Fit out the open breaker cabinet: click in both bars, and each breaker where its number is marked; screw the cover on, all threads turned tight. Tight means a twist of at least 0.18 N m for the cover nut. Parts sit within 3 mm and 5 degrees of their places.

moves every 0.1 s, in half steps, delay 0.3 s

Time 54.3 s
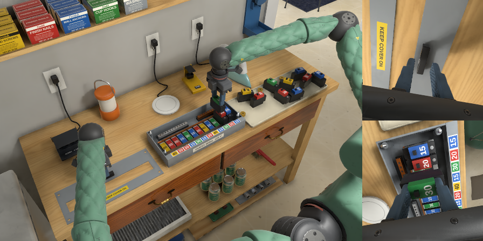C546 R536739500500600500554500416041e658670533 L424759428500600500446500584028e459705306

R501524498e483520505
Re486510502
R504496499
hold
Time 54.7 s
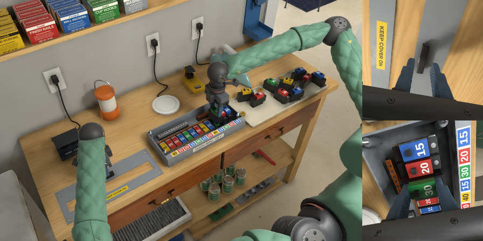C546 R536753500500600500554500416041e656675535 L424759428500600500446500584028e459705306

hold
hold
R502500499
R504504499
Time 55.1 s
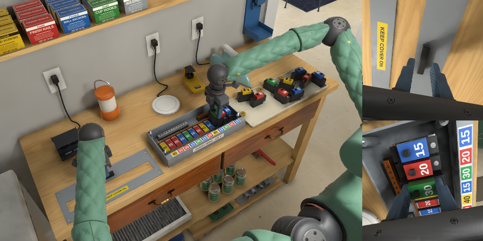C546 R536753499500600500554500416041e656675535 L424759428500600500446500584028e459705306

R504510501
R504516501
R502520499
R502520499
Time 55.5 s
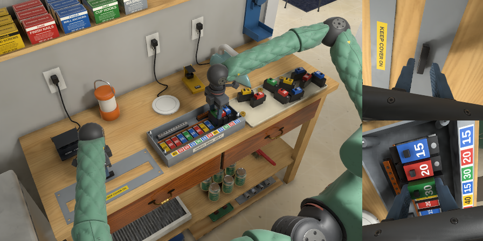C546 R536754499500600500554500416041e656676535 L424759428500600500446500584028e459705306

R502520501
R502526501
R502528501
hold
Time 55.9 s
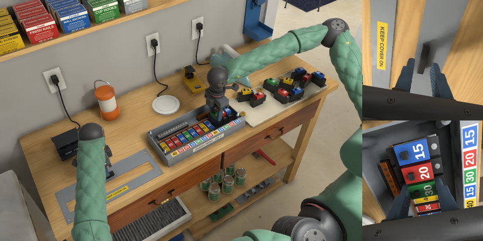C546 R536756499500600500554500416041e655677536 L424759428500600500446500584028e459705306

hold
hold
R502512501
R502502501500500500510
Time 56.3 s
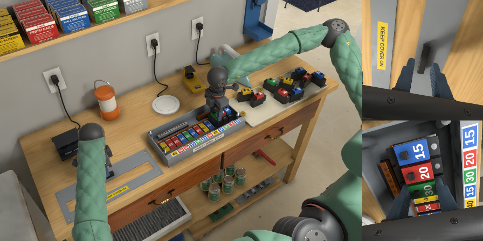C546 R536756499500600500554500416041e655677536 L424759428500600500446500584028e459705306

R502498501500500500508
hold
hold
R504494499
R504474499e492492494
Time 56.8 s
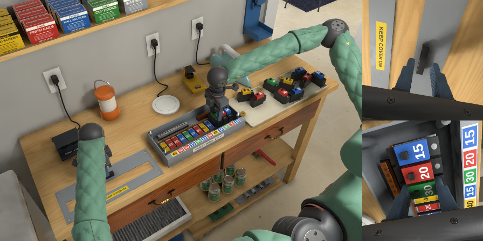C546 R536756499500600500554500416049e655677536 L424759428500600500446500584028e459705306

R508450500500498500507e500482492
R534438511501488502500e529486500
R565442522500476500500e560496511
R596462536500464500500e585512520
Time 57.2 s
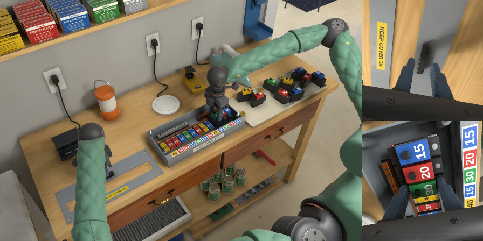C546 R536753500500600500554500416049e657674535 L424759428500600500446500584028e459705306

R613486542500456500500e601526524
R618500544500452500500e607536522
R615500543499452498500e605538517
R615500543499454498500e610542513
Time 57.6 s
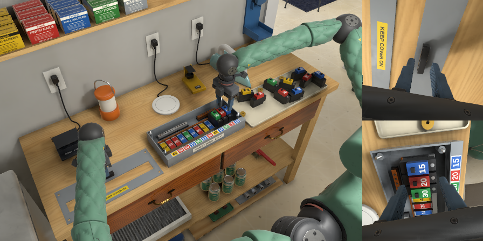C546 R551743505500600500571500429056e677675538 L424759428500600500446500584028e459705306

R618500544500454500500e612542506
R620502546500452500500e615542499
R619504544499452498500e611544494
R618506544499454498500e607546487
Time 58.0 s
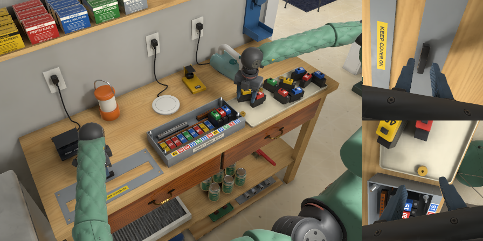C546 R575744515500600500591500458056e703683540 L424759428500600500446500584028e459705306

R616506545500454500500e609546480
R615506543500454500500e603548475
R615506543501454498500e600550472
R615508543501454498500e599550466
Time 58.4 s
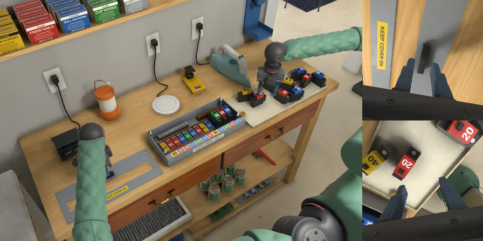C546 R601745525500600500600500492056e730692537 L424759428500600500446500584028e459705306

R606506539500458500500e587544464
R585504533500466500500
R559504522499476498500
R530502510499486498500
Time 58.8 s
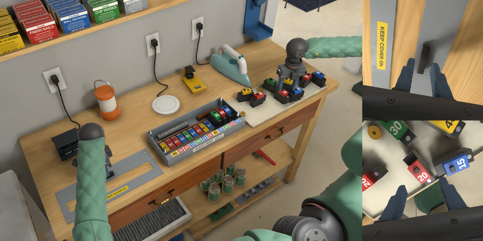C546 R624747534500600500597500525056e754702529 L424759428500600500446500584028e459705306

hold
R502496499
hold
R502502499
